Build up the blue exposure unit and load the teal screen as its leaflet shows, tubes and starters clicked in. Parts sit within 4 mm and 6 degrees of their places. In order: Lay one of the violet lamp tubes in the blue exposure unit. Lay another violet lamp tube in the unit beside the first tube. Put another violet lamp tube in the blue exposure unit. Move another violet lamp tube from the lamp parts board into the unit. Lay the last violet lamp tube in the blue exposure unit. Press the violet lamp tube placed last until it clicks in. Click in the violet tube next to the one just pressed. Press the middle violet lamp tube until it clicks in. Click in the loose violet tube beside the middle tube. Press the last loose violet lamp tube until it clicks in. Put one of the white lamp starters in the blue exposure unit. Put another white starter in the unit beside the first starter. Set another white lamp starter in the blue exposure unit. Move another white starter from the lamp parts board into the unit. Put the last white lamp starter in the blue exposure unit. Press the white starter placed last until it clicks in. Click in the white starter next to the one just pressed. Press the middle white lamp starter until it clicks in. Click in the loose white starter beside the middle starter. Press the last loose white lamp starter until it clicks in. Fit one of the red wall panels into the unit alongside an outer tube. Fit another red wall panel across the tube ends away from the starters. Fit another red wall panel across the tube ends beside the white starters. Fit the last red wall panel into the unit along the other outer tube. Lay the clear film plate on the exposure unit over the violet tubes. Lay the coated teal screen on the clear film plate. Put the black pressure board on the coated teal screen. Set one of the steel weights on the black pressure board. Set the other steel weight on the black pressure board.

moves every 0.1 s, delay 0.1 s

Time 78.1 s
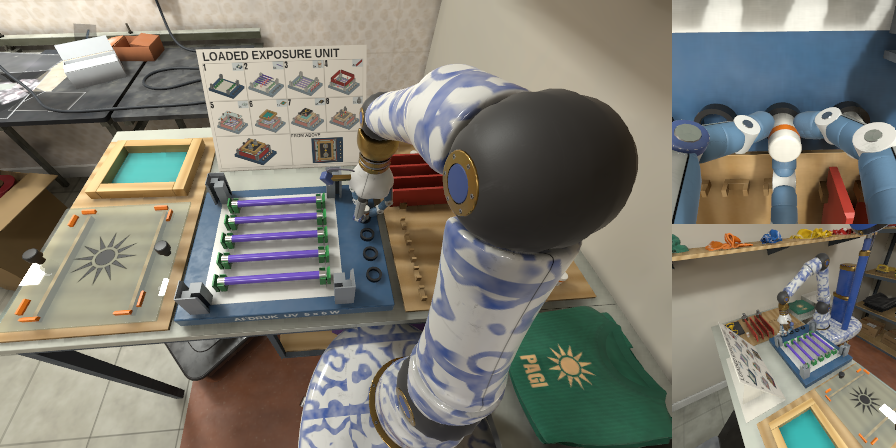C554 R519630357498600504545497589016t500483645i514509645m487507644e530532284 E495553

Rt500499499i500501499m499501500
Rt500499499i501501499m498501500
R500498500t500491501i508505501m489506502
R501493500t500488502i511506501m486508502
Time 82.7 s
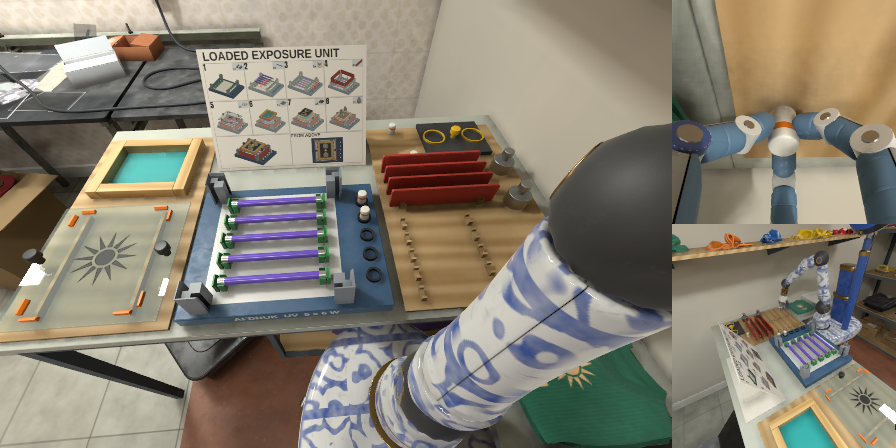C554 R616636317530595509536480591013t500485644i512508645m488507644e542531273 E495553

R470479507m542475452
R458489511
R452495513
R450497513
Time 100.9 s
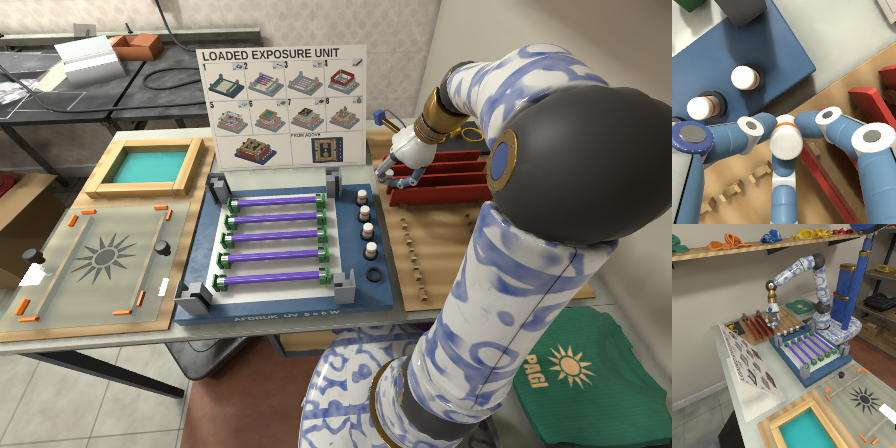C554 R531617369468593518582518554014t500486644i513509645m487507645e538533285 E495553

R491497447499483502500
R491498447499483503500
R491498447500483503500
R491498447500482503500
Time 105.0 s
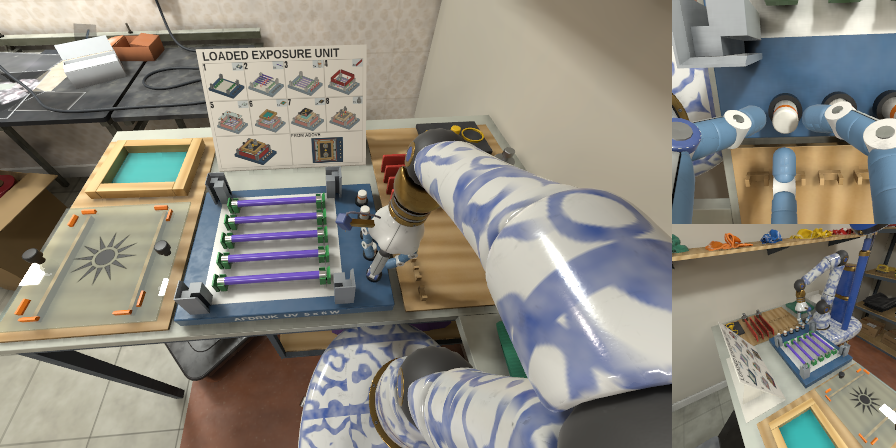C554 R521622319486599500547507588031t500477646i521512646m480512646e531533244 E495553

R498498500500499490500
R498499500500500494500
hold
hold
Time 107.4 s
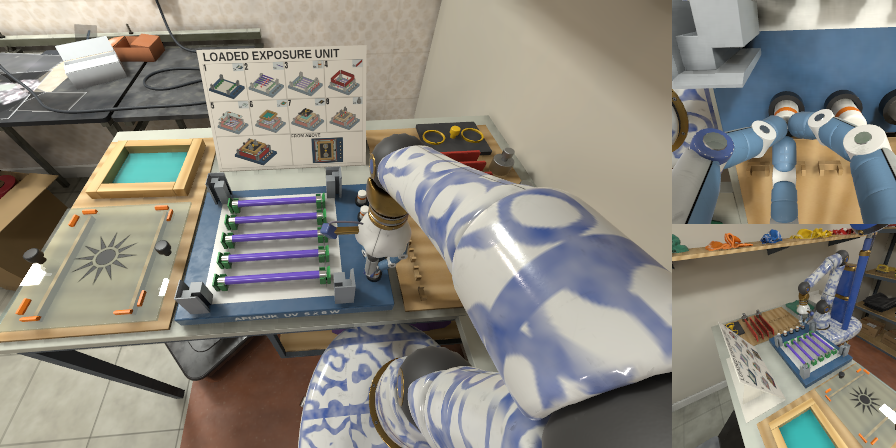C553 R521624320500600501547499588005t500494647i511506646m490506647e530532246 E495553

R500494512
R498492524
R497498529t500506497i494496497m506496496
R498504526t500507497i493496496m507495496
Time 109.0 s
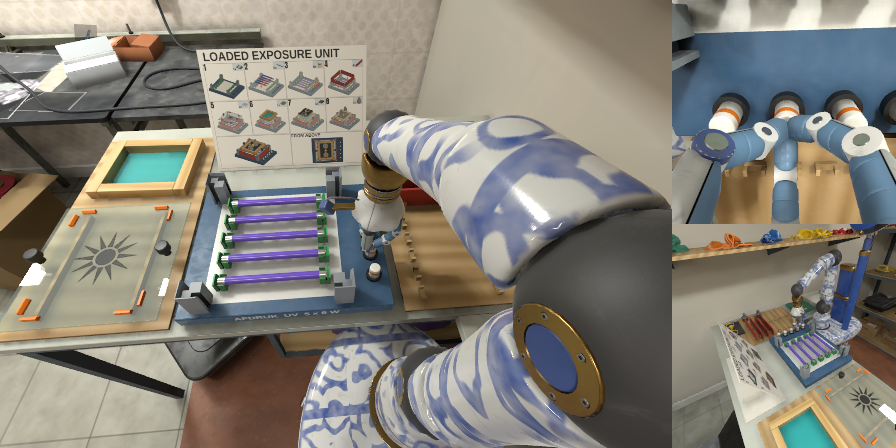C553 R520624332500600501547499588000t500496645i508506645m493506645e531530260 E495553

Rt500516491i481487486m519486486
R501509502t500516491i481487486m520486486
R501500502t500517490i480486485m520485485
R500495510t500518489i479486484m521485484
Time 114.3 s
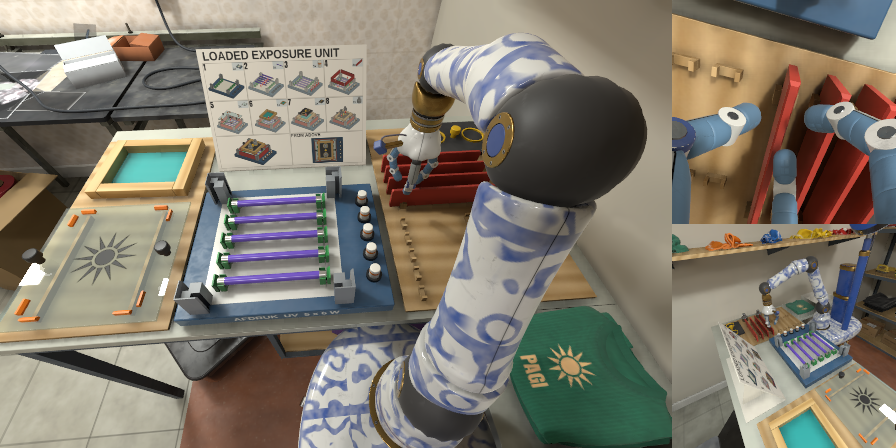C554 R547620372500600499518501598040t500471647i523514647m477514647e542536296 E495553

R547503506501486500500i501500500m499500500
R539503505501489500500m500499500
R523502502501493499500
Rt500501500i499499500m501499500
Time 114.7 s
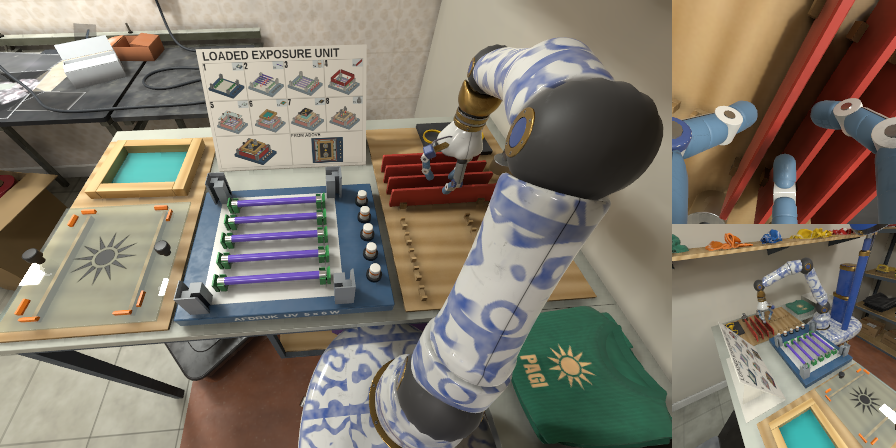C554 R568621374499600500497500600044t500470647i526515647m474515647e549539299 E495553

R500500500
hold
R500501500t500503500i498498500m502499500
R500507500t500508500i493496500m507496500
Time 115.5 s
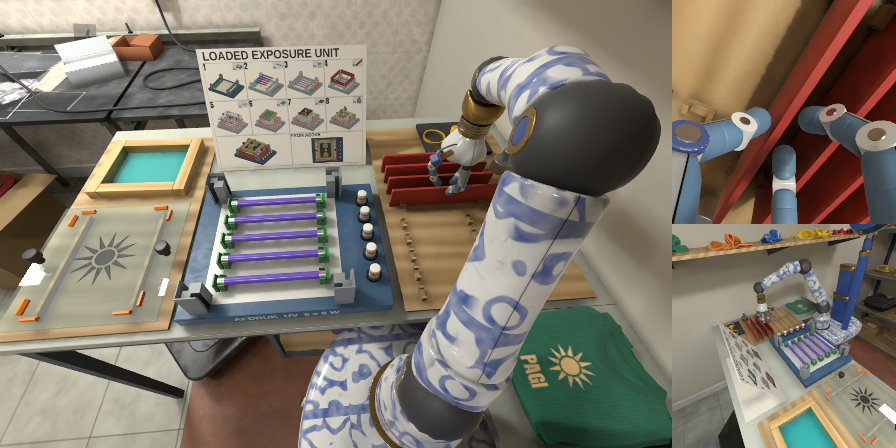C554 R570627375500600500494500600021t500482647i516509647m483510647e551540301 E495553

Rt500526483i468481473m532481474
Rt500538468i459475452m541476453
Rt500538467i466476459m534477460
Ri464476455m536476455
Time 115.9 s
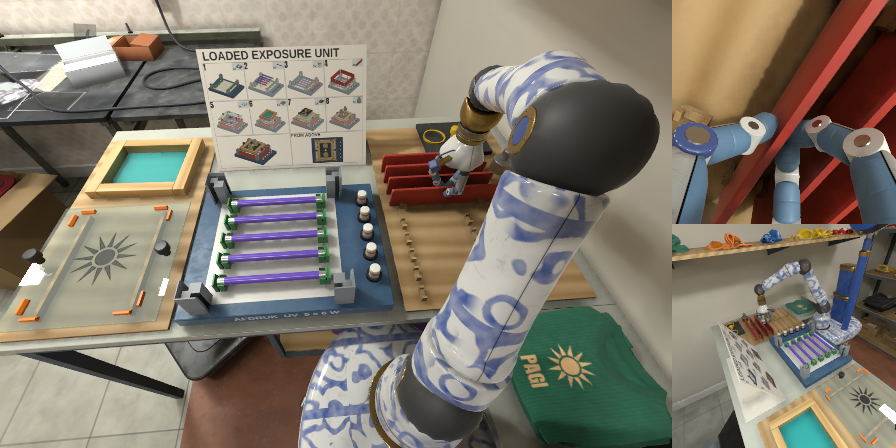C554 R570629375500600501493499600003t500488645i505506642m495506642e551540301 E495553

Rt500538468i464475453m537475453
Ri463475452m537475452
R500497500t500538467
R501484500
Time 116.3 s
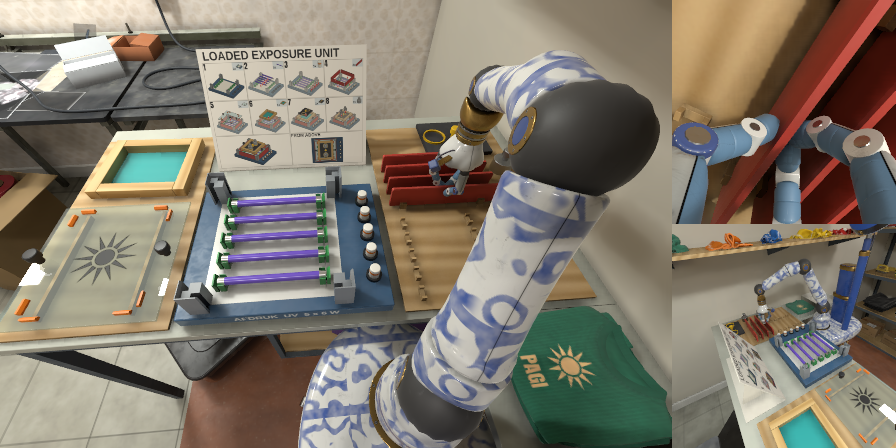C554 R570629375500600501493499600003t500488644i505507642m495507642e551540301 E495553

R501469501
R500457501
R496453500
R483459500
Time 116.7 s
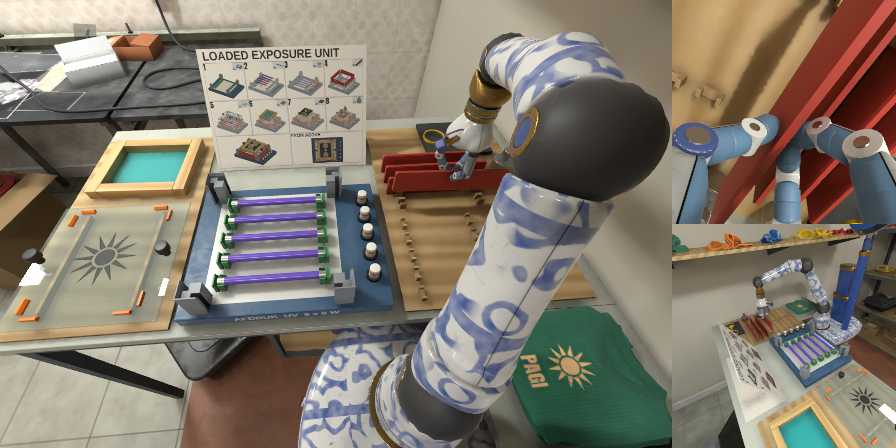C554 R570614375500600501493499600003t500489644i504507642m495507642e549539298 E495553

R468470501
R457483501499499501500
R452493500
R450497501
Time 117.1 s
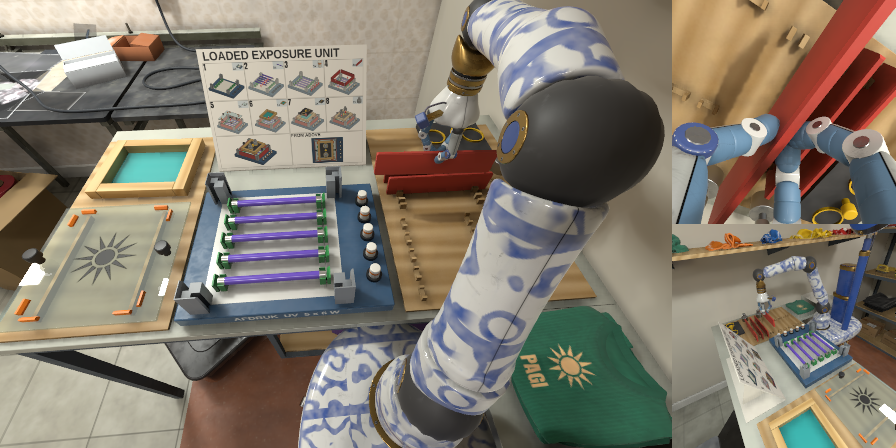C554 R555603375500600501493499600003t500489644i504507642m495507642e545537296 E495553

R449497501e492499500
R450497500499500501500
R450498500
R449498500
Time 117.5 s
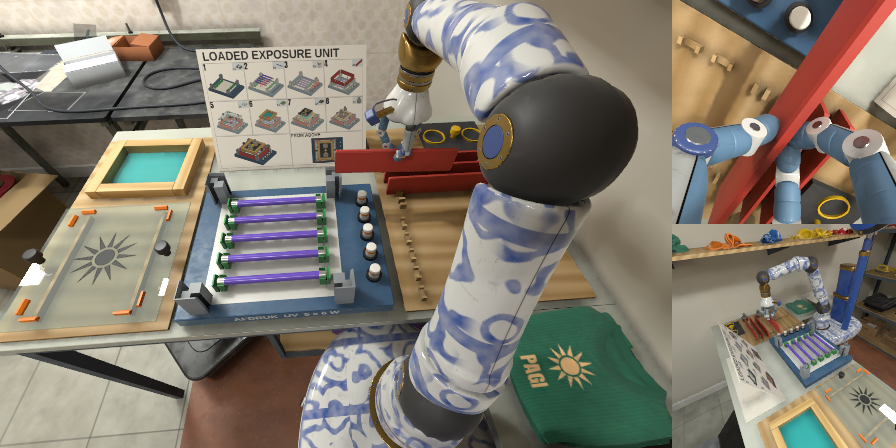C554 R532602376499600500493500600003t500489644i504507642m495507642e540536296 E495553

R449497500
R450497501
R450498501499500501500
R450497501
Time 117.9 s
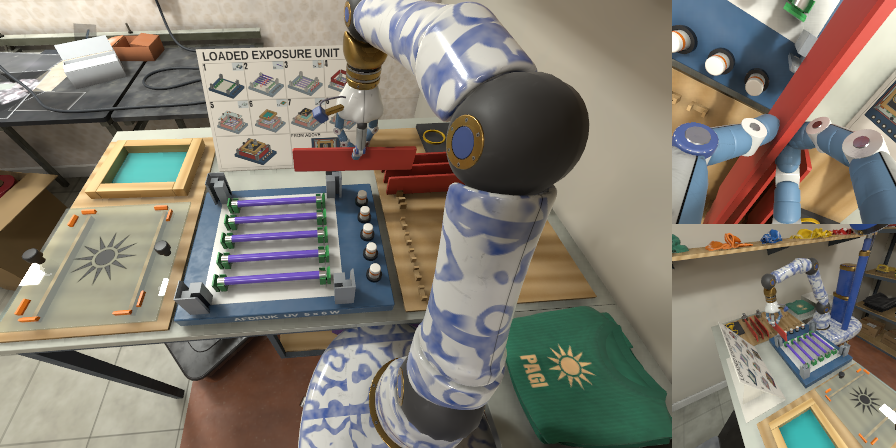C554 R510601377499600500493499600003t500489644i504507642m495507642e535537299 E495553

R450497500
R450497500500500501500
R450498500
R450499501
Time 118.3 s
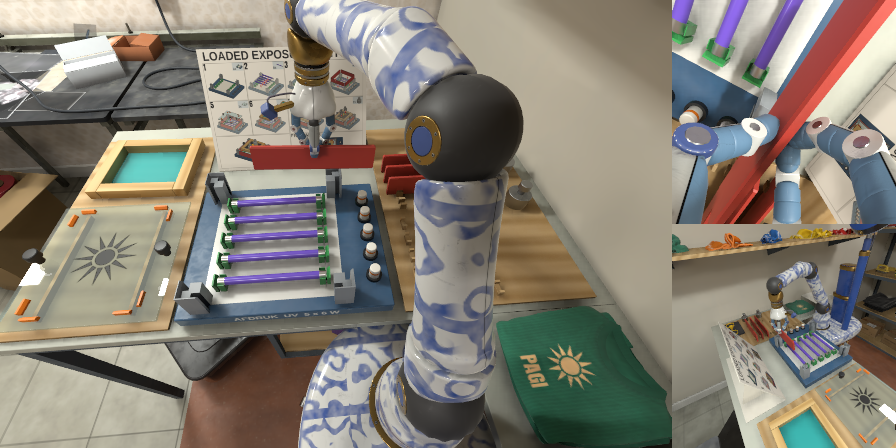C554 R488600377498600500493500600003t500489644i504507642m495507642e528541306 E495553

R452500501500500501500
R460507501
R471512500
R485509500500500501500
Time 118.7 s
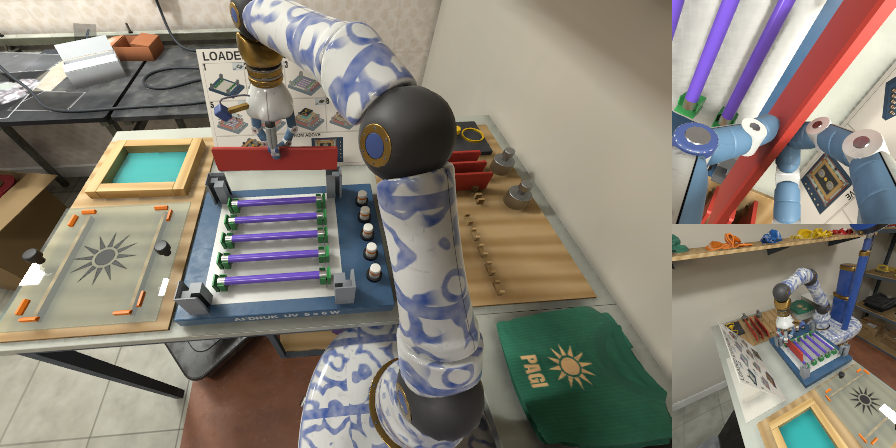C554 R468602378497600500493500600003t500489644i504507642m495507642e518547313 E495553

hold
R500500500
hold
hold
R502503501503499500500
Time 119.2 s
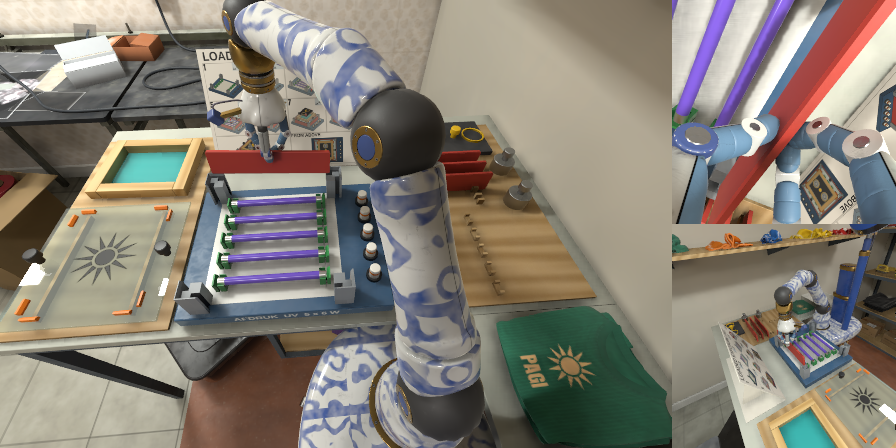C554 R466604378497600500493500600003t500489644i504507642m495507642e516549314 E495553

R502507502505499500500
R501509502
R501510501501500500500
R502507500
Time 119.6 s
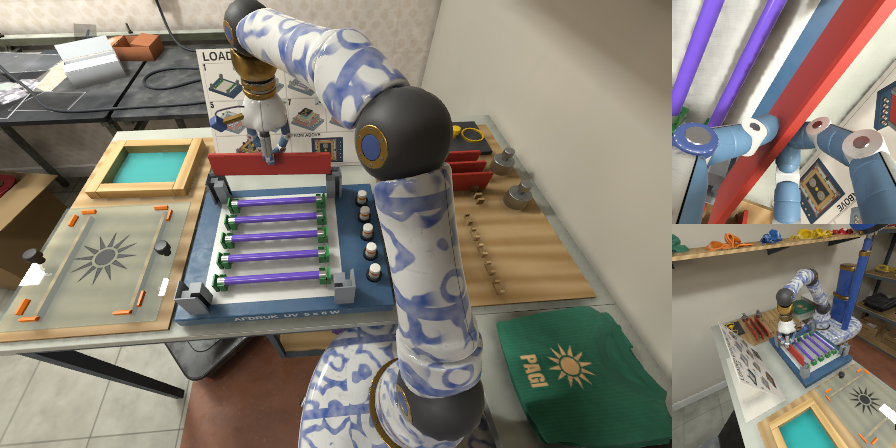C554 R466606379497600504492496600003t500489644i504507642m495507642e517547313 E495553

R502503500
R501504500500500499500
R500507500
R499509500500500498500
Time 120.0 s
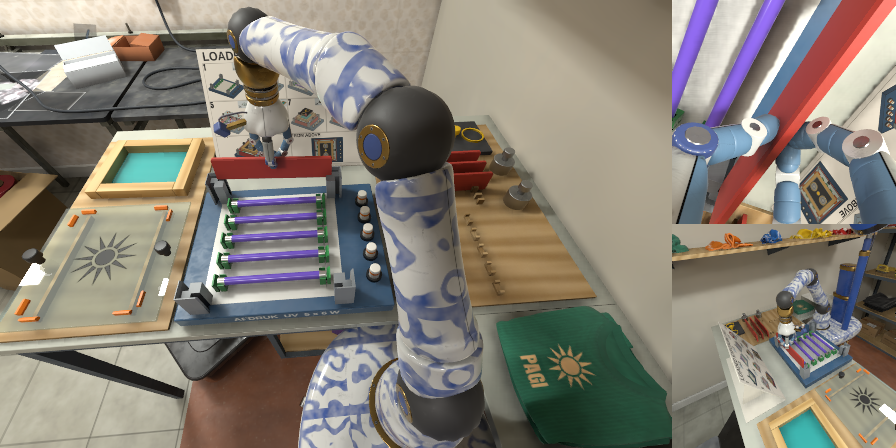C554 R467609379497600504492496600003t500489644i504507642m495507642e517547313 E495553

R499511500501500497500
R499515500
R499518500
R500519500
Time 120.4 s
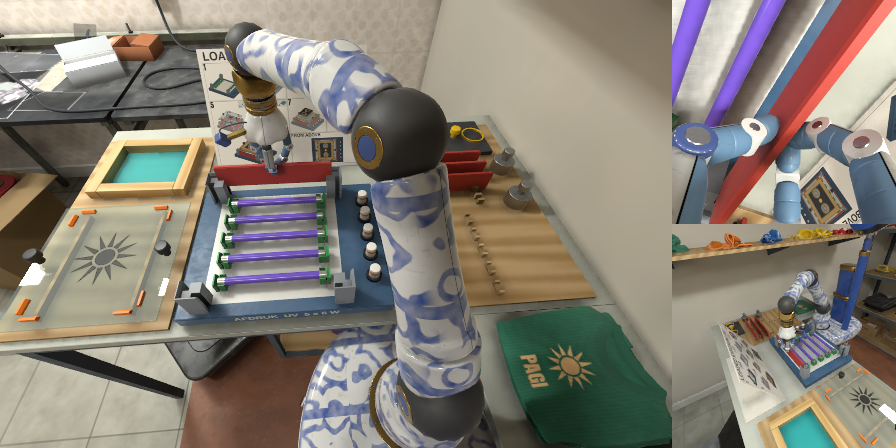C554 R466614379500600505491495600003t500488644i504507642m495507642e516548313 E495553

R500517500e503503505
R500514500
R501509500
R500504500
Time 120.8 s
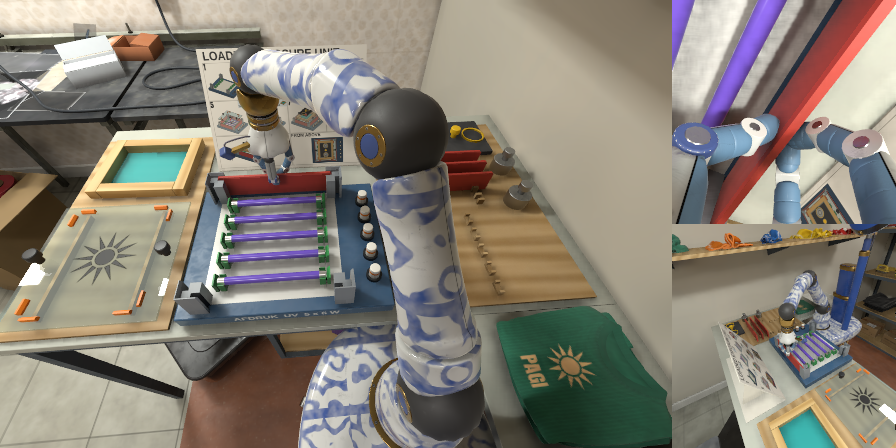C554 R466622379500600505491495599003t500488644i504507642m495507642e517549315 E495553

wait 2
Rt500522486i478484480m523484480
Rt500501500i499500500m501500500
R500501500t500499500i501500500m499500500
Rt500499500i501500500m499501500
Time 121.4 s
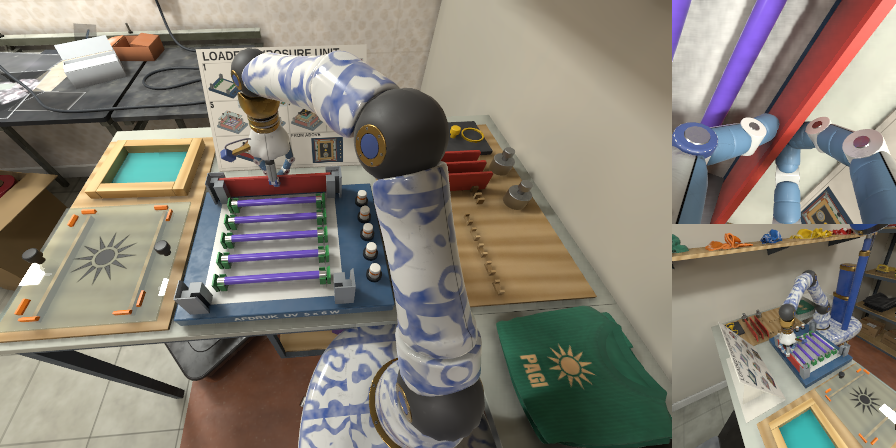C554 R466622379500600505491495599004t500487645i504507643m494507643e517549315 E495553

Rt500499499i501500499m499500499
R500500500t500498499i501500499m499500499
R500498500t500490500i510504501m491504501
R501493500t500484501i515506503m486506503
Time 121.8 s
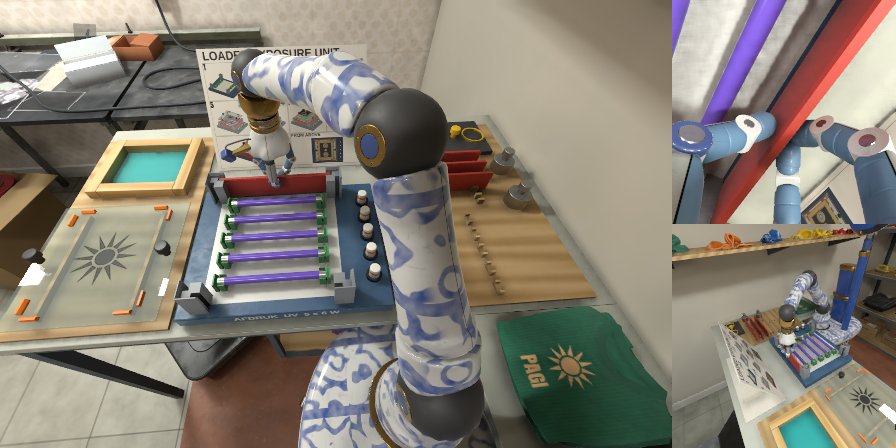C554 R466623379500600505491495600009t500485645i507509643m492508643e517549315 E495553

R504481500t500488501i515505503m486505503
R511472501t500495501i510503502
R526476503499500500500t500500501i506501501m495502501
R541486504i503501501m497501501
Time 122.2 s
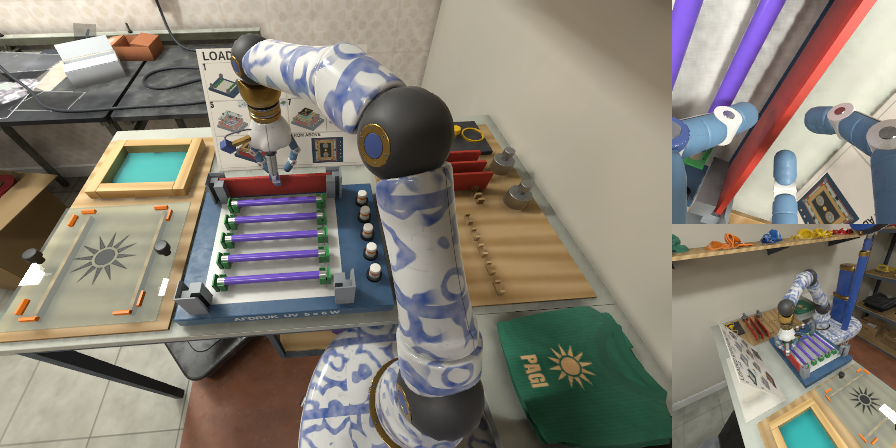C554 R469616379500600505491495600038t500471646i522514645m478513646e518547313 E495553

R548493505
R550498504
R551500505499500500500
R551500505
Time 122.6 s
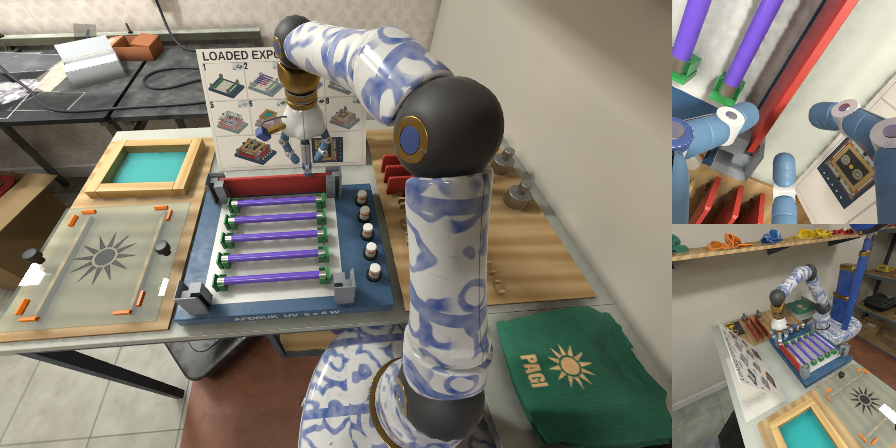C554 R488612381500600504491496600041t500471647i524514646m475514647e527542308 E495553

R550500505
R550501504
R551500504
R551500505499501500500
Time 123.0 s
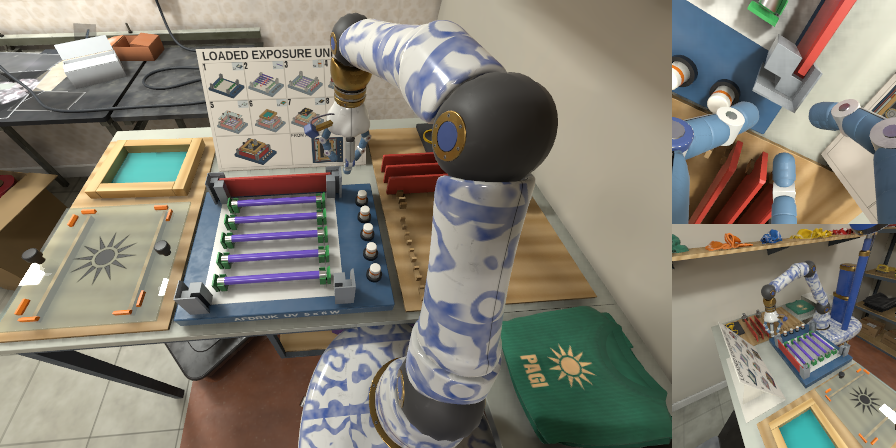C554 R511612382500600503491497600041t500471647i524514646m475514647e535540304 E495553

R550500505
R551501505
R551500504
R551500505
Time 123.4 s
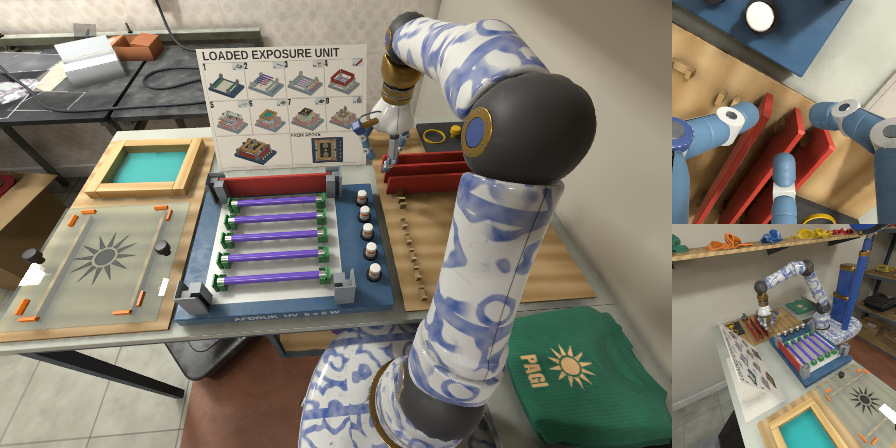C554 R533612384500600502492498600041t500471647i524514646m475514647e541540303 E495553

R550501505499500500500
R550502505
R550504504
R547508504
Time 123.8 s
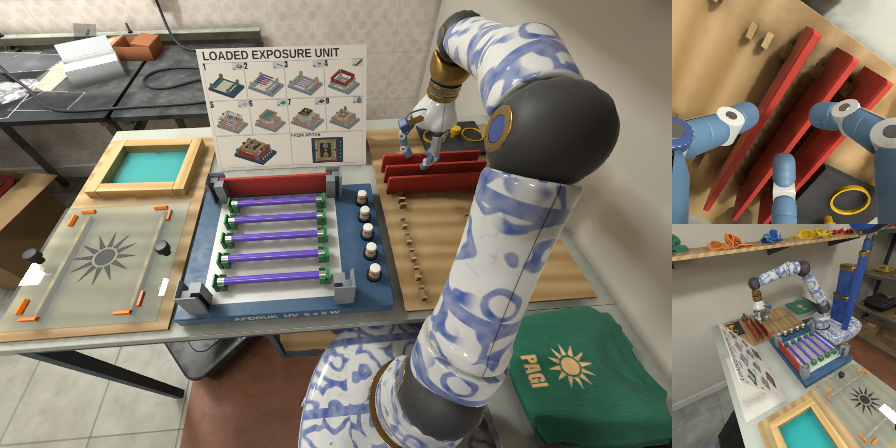C554 R556613385500600501492499600041t500471647i524514646m475514647e548542305 E495553

R534518503
R519526502
R508518500
hold
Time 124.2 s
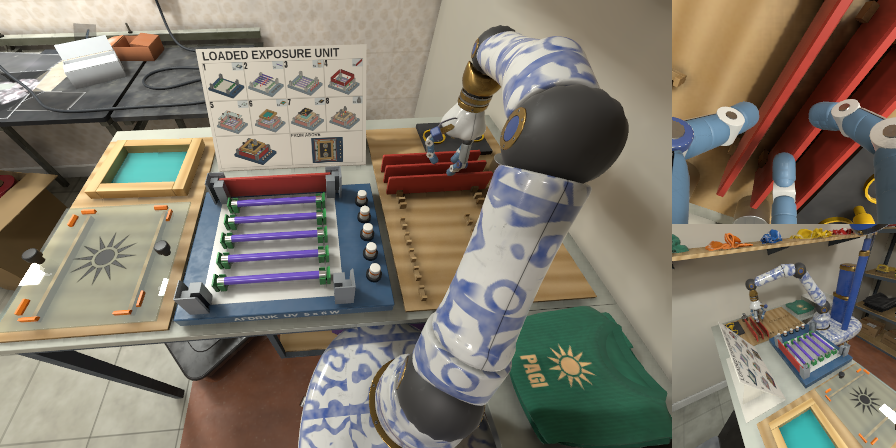C554 R571620386500600500492500600041t500471647i524514646m475514647e554545309 E495553

hold
hold
R498508499t500503500i498499500m502499500
R497516498500501500500t500508500i493496500m507496500
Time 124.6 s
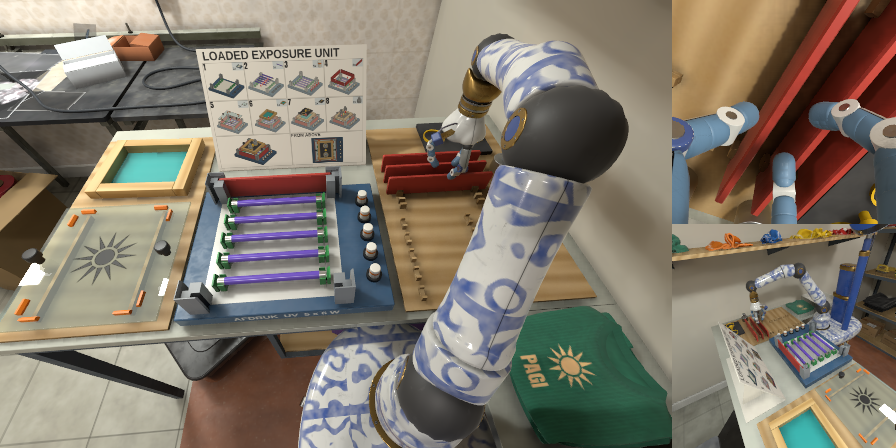C554 R571621386500600500492500600041t500471647i524514646m475514647e554545309 E495553

R497518498t500512500i490494500m510494500
R497516498t500512500i490494500m511494500
R498509498t500506500i495497500m506497500
R499503499t500512495i485491492m516491492
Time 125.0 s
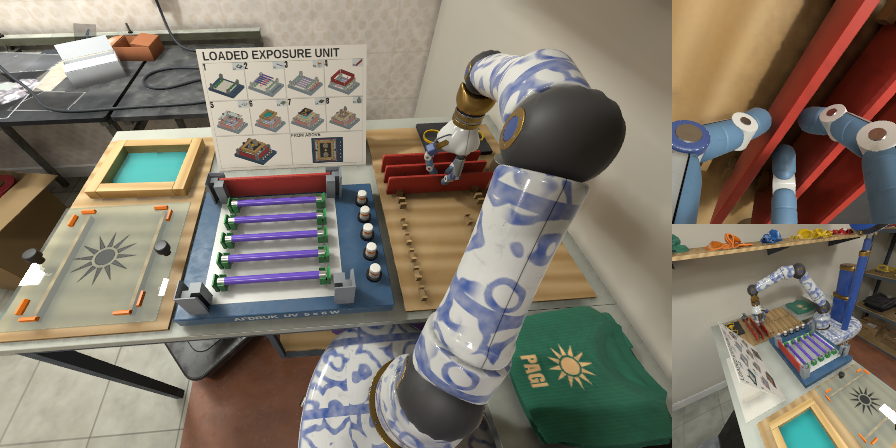C554 R570628386500600500493500600021t500483647i516510647m484509647e554546309 E495553

Rt500527483i468481474m532481473
Rt500538468i458475452m541475452
Rt500540464i463476453m536476453
Rt500539466m537476453
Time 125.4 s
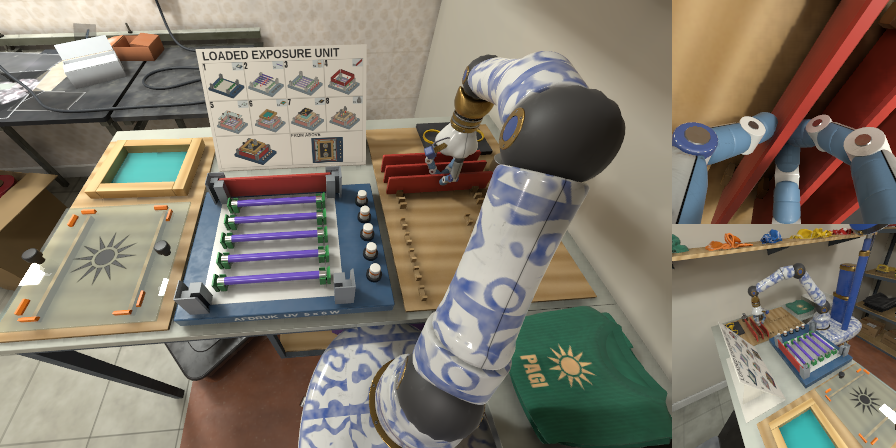C554 R570629385500600500493500600003t500487645i505506642m495506642e554546309 E495553

hold
R500497500m537475452
R500483500
R500467500
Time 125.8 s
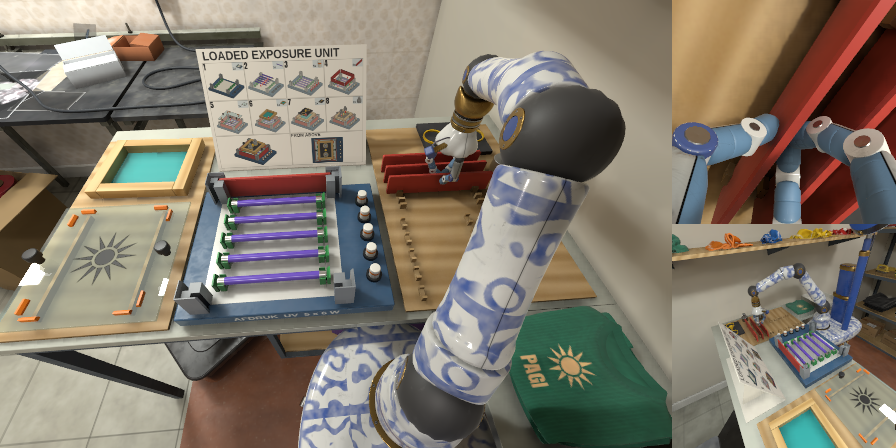C554 R570629385500600500493500600003t500488644i504507642m495507642e554546309 E495553

R499455500
R496451499500498500500
R482459494500493500500
R466472488500489500500
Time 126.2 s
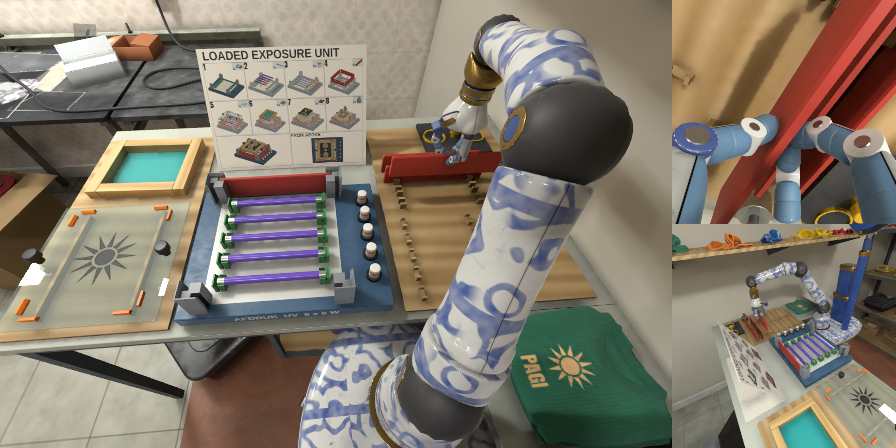C554 R569611385500600501492499600003t500488644i504507642m495506642e552543306 E495553

R455485485500486500500
R451494483499484500500
R450497483499483500500
R450497483499484500500
